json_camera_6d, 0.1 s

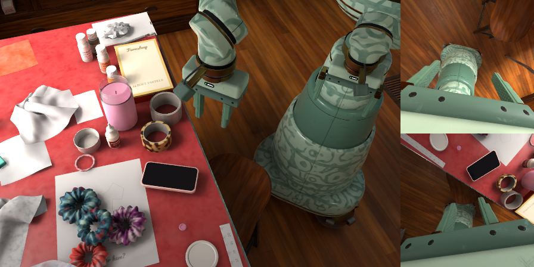R 24 -36 734, -2 62 79, -89 -36 26, 46. L 345 -76 900, -1 59 81, -89 -36 26, 110. Camera 1578, 1 -59 -81
{"right": {"position": [0.024, -0.036, 0.734], "rotation": [-0.448, 0.698, -0.558, -0.894, -0.364, 0.262], "gripper": 0.046}, "left": {"position": [0.345, -0.076, 0.900], "rotation": [-0.446, 0.722, -0.529, -0.895, -0.363, 0.259], "gripper": 0.110}}

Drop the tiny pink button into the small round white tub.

{"right": {"position": [0.024, -0.036, 0.734], "rotation": [-0.448, 0.700, -0.555, -0.894, -0.365, 0.261], "gripper": 0.046}, "left": {"position": [0.344, -0.064, 0.917], "rotation": [-0.446, 0.721, -0.530, -0.895, -0.363, 0.259], "gripper": 0.110}}
